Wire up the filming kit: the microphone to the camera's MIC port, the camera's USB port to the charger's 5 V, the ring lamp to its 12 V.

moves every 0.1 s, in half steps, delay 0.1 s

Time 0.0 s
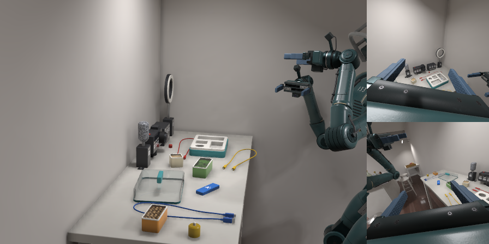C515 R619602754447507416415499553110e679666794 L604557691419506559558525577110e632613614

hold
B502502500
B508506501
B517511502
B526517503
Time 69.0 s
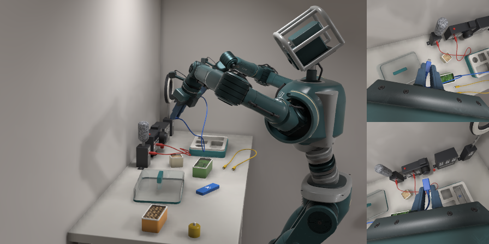C515 R517611754441579517528500596015e599590797 L493613674459585534564500577012e537569584

R495514561499494498500 L516510597502506503500
R494514567501494497500 L519512608504508502500e472466591
R494516567499492496500 L520512609504508502500e475470593
R492524560 L518514603504506502500e478478594
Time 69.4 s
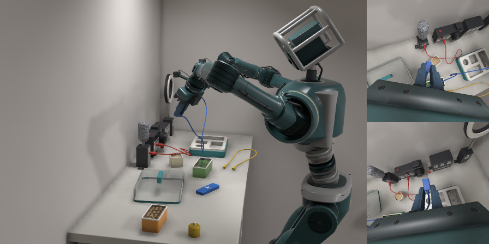C515 R516614767442580514523500597015e605593801 L497615696459584537567500574012e531562600

R489530555499494498500 L516518600504506502500e482488591
R486542548 L513524592504506502500
R483554540499496498500 L510530584
R479568530 L507538575501504502500
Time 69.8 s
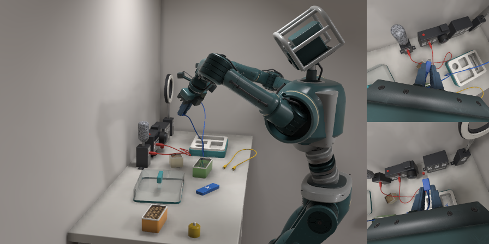C515 R514620777443581511520500598015e610597804 L500619714460583539570500571012e527559619

R477580523502498499500 L502544568
R474594515 L500552562
R471600507 L500556558
R470602505 L499558553e495526561
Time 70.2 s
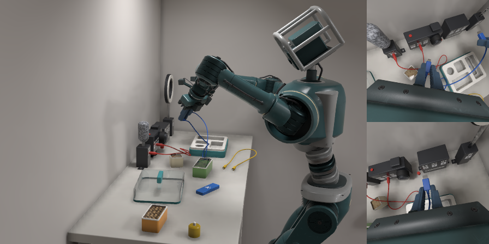C515 R509639783444582511518500598015e610604804 L500629730460582540571500570012e525563635

R468598507 L499558553e498528562
R462584508 L498558554e499532560
R457566507 L498558554502500499500
R461544507 L498558552
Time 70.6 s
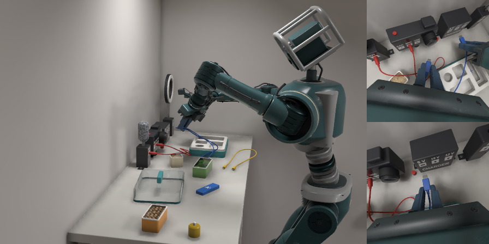C515 R501659784444582510518500598015e606613801 L500642742460582540571500570012e524569648

R470530505 L500556550
R483512504 L500546543
L499532532
L498516516
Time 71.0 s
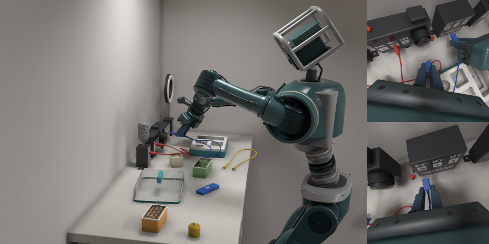C515 R496664785444582511518500598015e600616797 L499652751460582541571500570012e524578659

hold
R500500500 L500500500
hold
R497500499
R486504497
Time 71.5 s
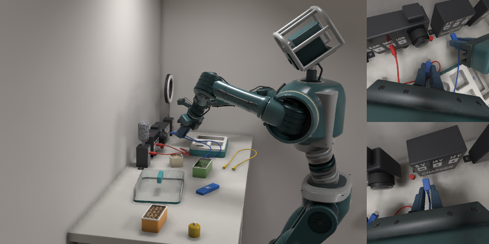C515 R496664785444582511518500598015e601616797 L500654753460582541571500570012e525580661

R473506496
R479504497
hold
hold
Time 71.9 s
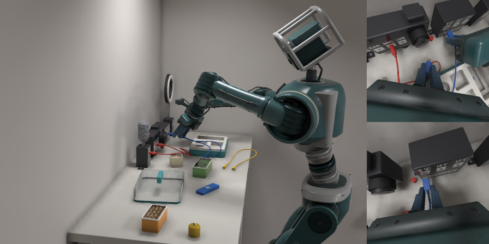C515 R492665784444582511518500598015e597616795 L499654753460582541571500570012e525580661

R501500502
hold
R497502502
R493502504
R491500504
